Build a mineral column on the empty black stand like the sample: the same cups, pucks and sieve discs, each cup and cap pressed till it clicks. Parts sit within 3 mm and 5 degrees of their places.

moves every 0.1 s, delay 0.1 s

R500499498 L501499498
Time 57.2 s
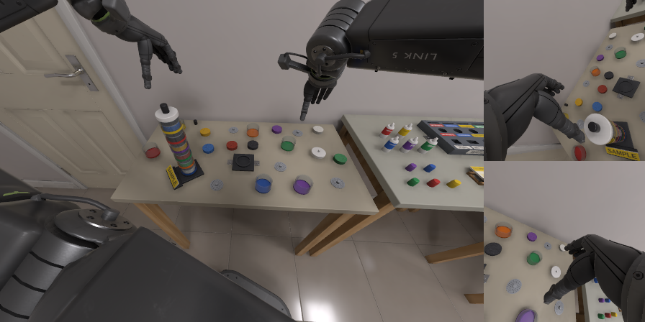C549 R545562352500600500545500590081t513490603i518589604m503590605r489590602l476588586e577509268 L453541353500600500455500411081t513510603i518411604m503410605r489410602l476412586e390522284

L506499497e504492499
L515498495e509480496
L529497493e517468496
L544495490
L556495487
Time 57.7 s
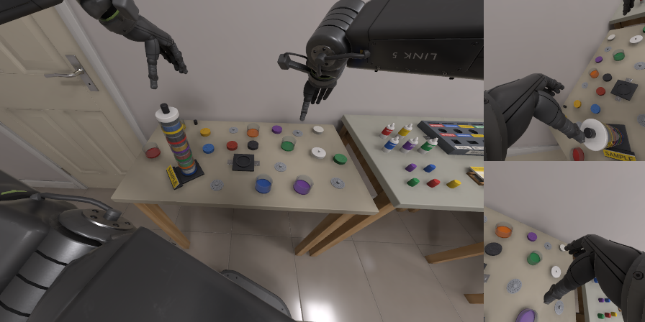C549 R545562352500600500545500590081t513490603i518589604m503590605r489590602l476588586e577509268 L460541352500600500456500410081t513510603i518411604m503410605r489410602l476412586e394513283

R501500499 L566494486e538460511
L571495485e544460512
L574496484e547465517
L574497483e548474524
L575498483e548482531
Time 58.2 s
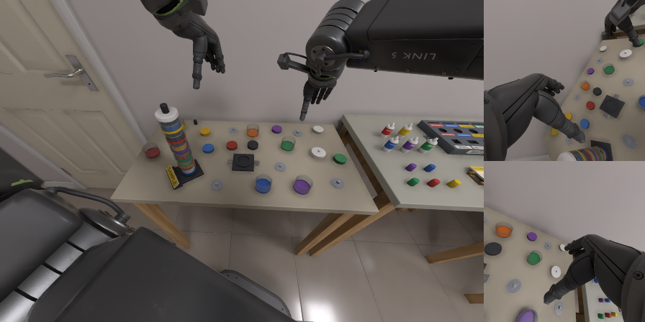C549 R545562352500600500545500590081t513490603i518589604m503590605r489590602l476588586e577509268 L487539346499600500456499410081t513510603i518411604m503410605r489410602l476412586e412497288

L574499483e549489535
L574500483e552493537
L569501484e551498535
L561503486e547504533
L548505489e537509530
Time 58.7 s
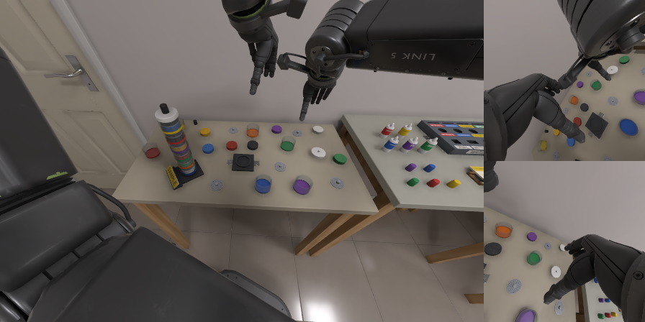C549 R544562352500600500545500590081t513490603i518589604m503590605r489590602l476588586e577509268 L516539340499600500456499410081t513510603i518411604m503410605r489410602l476412586e432494301

L533507492e525513527
L519506495e514511520
Le507508512
hold
hold
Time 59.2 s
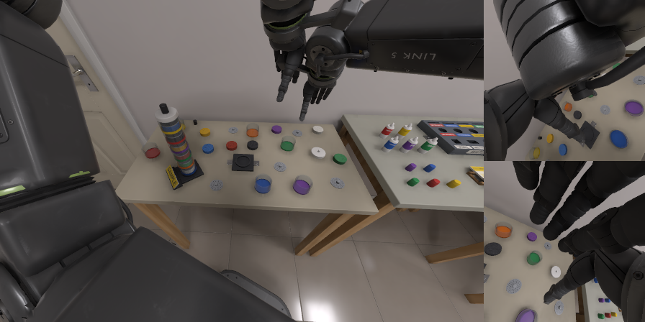C549 R544562352500600500545500590081t513490603i518589604m503590605r489590602l476588586e577509268 L524541338500600500455500410081t513510603i518411604m503410605r489410602l476412586e438498308

hold
hold
hold
L500499498
L500499497
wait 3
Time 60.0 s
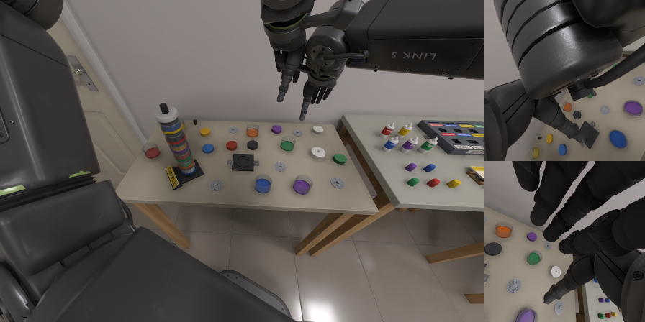C549 R544562352500600500545500590081t513490603i518589604m503590605r489590602l476588586e577509268 L524541338500600500455500410081t513510603i518411604m503410605r489410602l476412586e438498308

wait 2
L496499500500499500500
L490497502499497499500
L482494505499494498500e486499494
L473492508497492497500e479498489
L464490509496490495500e472498485
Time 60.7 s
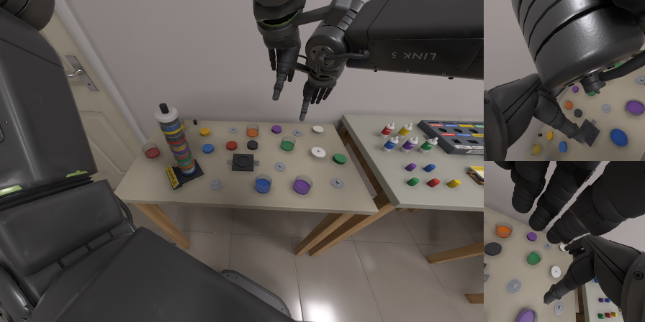C549 R544562352500600500545500590081t513490603i518589604m503590605r489590602l476588586e577509268 L520540340502600498460499408081t513510603i518411604m503410605r489410602l476412586e434497306

L456489510494488494500e465501482
L450489509493487491500e459504478
L445490507490486489500e454508475
L442492503488486486500e450513473
L441494499485486482500e447520472
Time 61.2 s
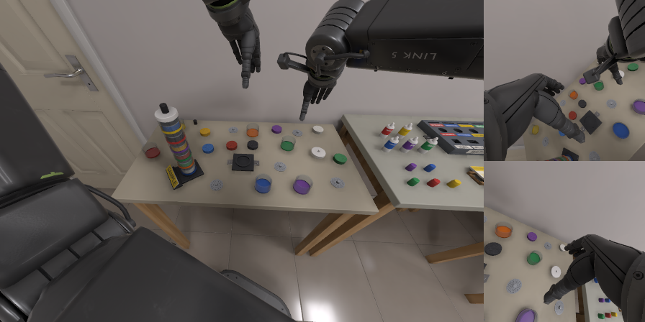C549 R544562352500600500545500590081t513490603i518589604m503590605r489590602l476588586e577509268 L500536343516598488476493403081t513510603i518411604m503410605r489410602l476412586e417499297

L443498494483487478500e445529472
L448501489481489474500e446538474
L457505484479492471500e448546478
L466507482478496469500e454554484
L476507483480499469500e461559491
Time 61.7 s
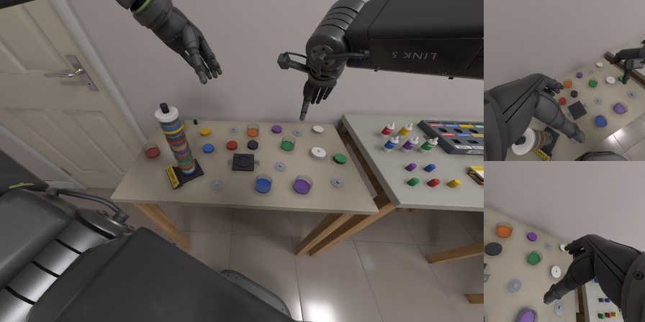C549 R545562352500600500545500590081t513490603i518589604m503590605r489590602l476588586e577510268 L481536339553579469484473405081t513510603i518411604m503410605r489410602l476412586e395516287

L484506488483501470500e469563498
L490504496488501474500e478562506
L494504505494500479500e488559514
L499504514499499484500e496553520
L506503520503498489500e503547527
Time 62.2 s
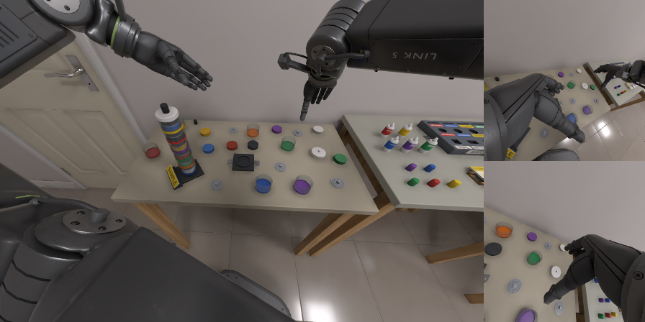C549 R545562352500600500545500590081t513490603i518589604m503590605r489590602l476588586e577509268 L477537339576550459473467410081t513510603i518411604m503410605r489410602l476412586e386540289

L515501522506498493500
L524498521508499496500e520532539
Re499500502 L533494519509500499500e525520541
Re499501502 L540490515511501501500e529508542
L547486510513503504500e534495541
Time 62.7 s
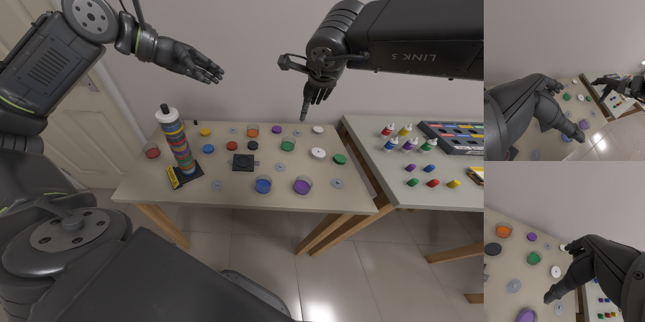C549 R545562352500600500545500590081t513490603i518589604m503590605r489590602l476588586e577510268 L486537348580548464472477407081t513510603i518411604m503410605r489410602l476412586e393553303

L555484503514505508500e538482541
L560487495514508511500e541471538
L565492486515510515500e545461534
L565498477515513519500e548455529
L562504472516514523500e549447521
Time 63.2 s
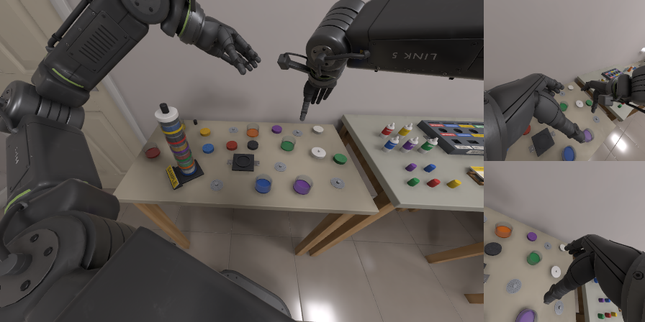C549 R545562352500600500545500590081t513490603i518589604m503590605r489590602l476588586e577509267 L509533346566567466463490408081t513510603i518411604m503410605r489410602l476412586e409541319

L555510470516514526500e549442512
L545513473517511528500e547440503
L533513478517508528500e543441494
L522512485517505527500e538444487
L513509491517502524500e533448482
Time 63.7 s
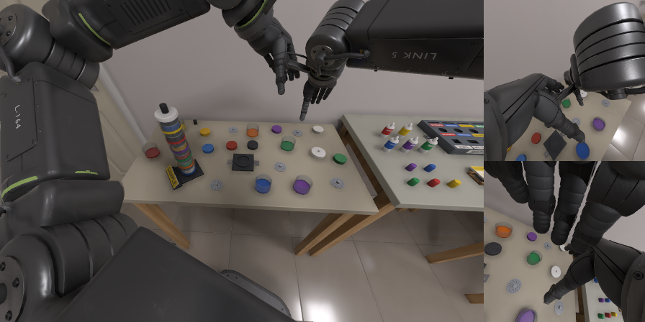C549 R544562352500600500545500590081t513490603i518589604m503590605r489590602l476588586e577509268 L526539337531592477452494413081t513510603i518411604m503410605r489410602l476412586e427518320

L506507497516500522500e528454480
L501504500514498519500e524461479
L498501503512497516500e520469480
L496499503510497513500e515476482
L496498503508498509500e511482486
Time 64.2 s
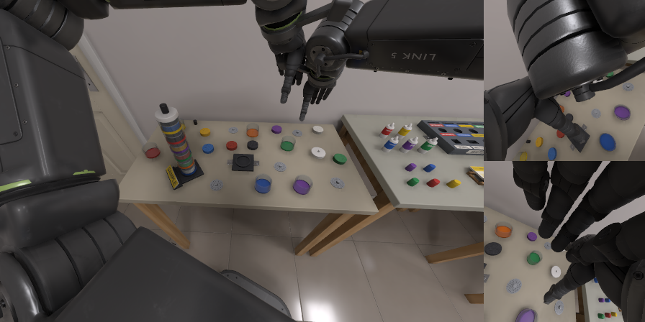C549 R544562352500600500545500590081t513490603i518589604m503590605r489590602l476588586e577509268 L526541338505600495454498411081t513510603i518411604m503410605r489410602l476412586e437502312

L497498501505498506500e507488491
hold
hold
L500500499
hold
hold
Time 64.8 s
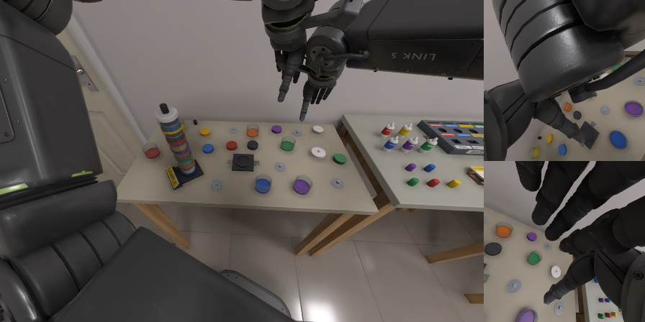C549 R544562352500600500545500590081t513490603i518589604m503590605r489590602l476588586e577510268 L525541339500600500456500410081t513510603i518411604m503410605r489410602l476412586e438499310

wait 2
R500501499501500502500
R498504499502500505500e502500499
R495508500503501509500e504500498
R493512500504502513500e505500497
R490515499505503519500e508500496
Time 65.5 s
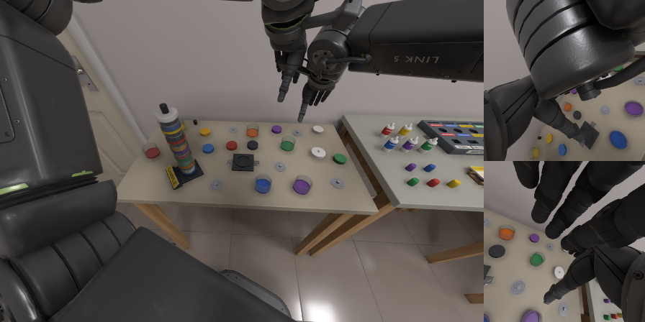C549 R543564352492600502545501589081t513490603i518589604m503590605r489590602l476588586e578509267 L525541339500600500456500410081t513510603i518411604m503410605r489410602l476412586e438499310

R488519498505504524500e510500494
R486520496505506530500e513500492
R485521493504508535500e514500491
R486519490504511541500e517499489
R488512487503516548500e518498486
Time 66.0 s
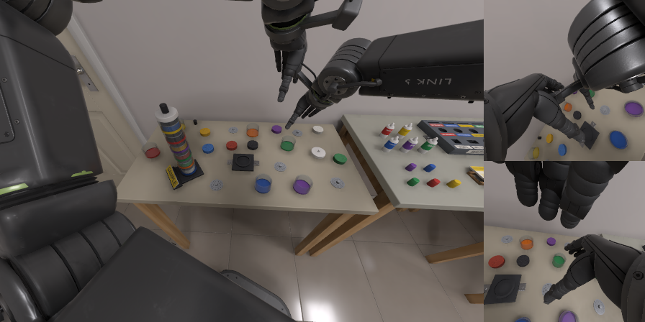C549 R536572351453588511550516585081t513490603i518589604m503590605r489590602l476588586e583509264 L525541339500600500456500410081t513510603i518411604m503410605r489410602l476412586e438499310

R494494488502524559500e521495480
R505467492500535572500e522490473
R519439498498545586500
R528422504493551598500
R531421508487552604500e519495473
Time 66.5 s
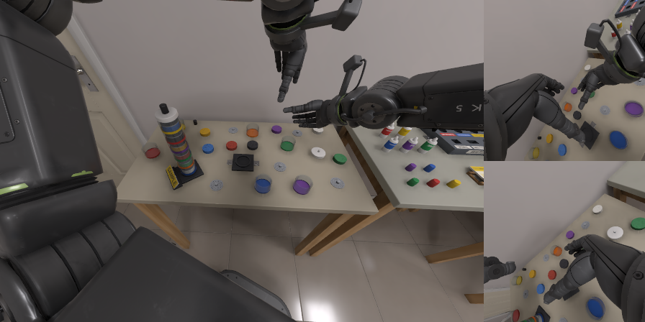C549 R537556351414511549543568560081t513490603i518589604m503590605r489590602l476588586e590504253 L525541339500600500456500410081t513510603i518411604m503410605r489410602l476412586e438499310

R533431511482548607500e516500481 L500499499
R538445510479545607500
R544459506480543608500
R550475500480542607500e512504489
R552492493482542605500e511504490
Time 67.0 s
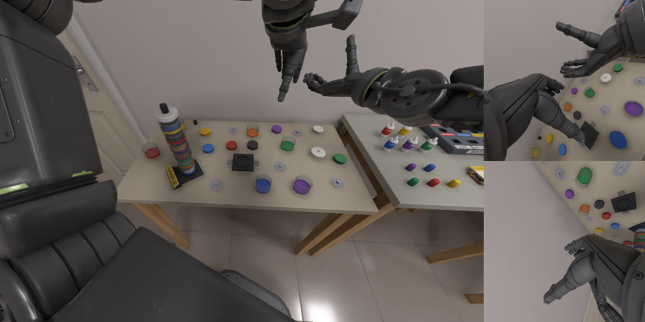C549 R556532356505457590445574538081t513490603i518589604m503590605r489590602l476588586e596504246 L525541339500600500456500410081t513510603i518411604m503410605r489410602l476412586e438499310

R550507485483542602500e510503490
R544519478485543597500e510503490
R535528471486544591500e510503490
R526533466486545585500e509504490
R515535461487545578500e508503491
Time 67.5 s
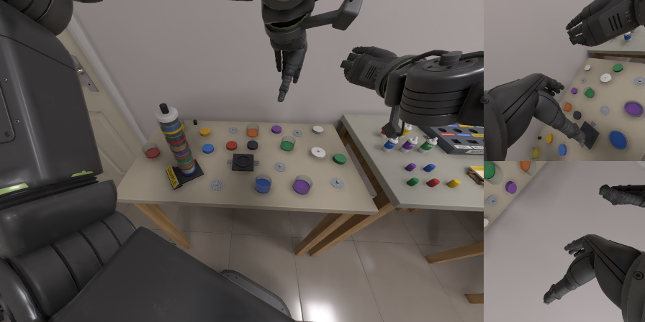C549 R576542347567537564435488575081t513490603i518589604m503590605r489590602l476588586e600505241 L525541339500600500456500410081t513510603i518411604m503410605r489410602l476412586e438499310

R506535458487544570500e507503491
R499533457487542561500e506502492
R494529458486539553500e505502493
R490524460486536546500e505502494
R488519463487532538500e504502495
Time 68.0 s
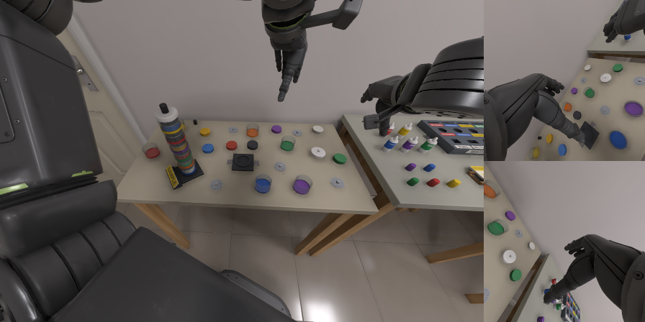C549 R575557329532593520508476597081t513490603i518589604m503590605r489590602l476588586e603506237 L525541339500600500456500410081t513510603i518411604m503410605r489410602l476412586e438499310

R487515467488528531500e503502496
R488511473490522524500e502501497
R490508479492517517500e502501498
R493505486494511511500
R496502492
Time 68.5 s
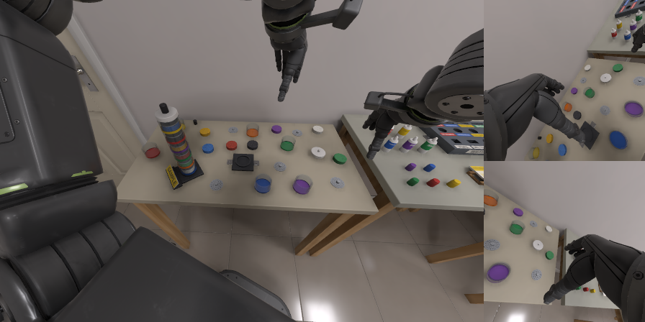C549 R570562318502600502542498591081t513490603i518589604m503590605r489590602l476588586e604507235 L525541339500600500456500410081t513510603i518411604m503410605r489410602l476412586e438499310

hold
hold
R499500499500500500500
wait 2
R500499499 B501501502
B506503511
